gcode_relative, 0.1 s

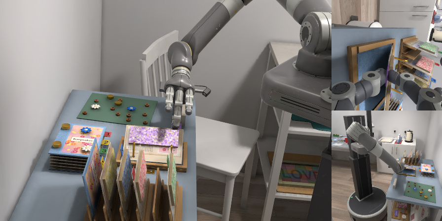R 394 211 80, -48 71 -52, -31 41 86, 0, tips 0 -10 175, 30 95 177, 0 9 177, -30 95 176. Base. Camera -428 1441 866, 51 -73 -45, -79 -60 7

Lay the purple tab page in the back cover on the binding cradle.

G91 G1 X0.5 Y-1.5 Z-3.9 A-1.7 B-1.3 C0.2 S0.0
M100 (thumb) 0.0 -8.3 3.2
M100 (middle) 0.0 13.0 5.1
